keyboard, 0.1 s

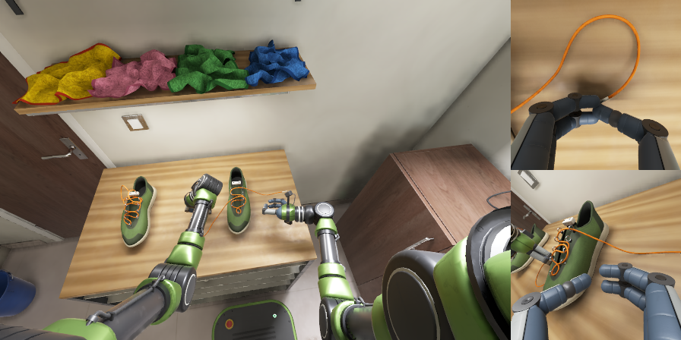R 48 813 425, -67 50 55, 74 42 52, 10, tips 0 -14 130, 12 13 131, -12 13 131. L -245 886 417, -3 100 -2, -100 -3 -2, 0, tips 0 5 128, 12 -4 131, -12 -3 130. Base. Camera 1785, 0 80 60, 100 0 0

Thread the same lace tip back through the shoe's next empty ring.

R> x1 L> d7 f4 w3 e1
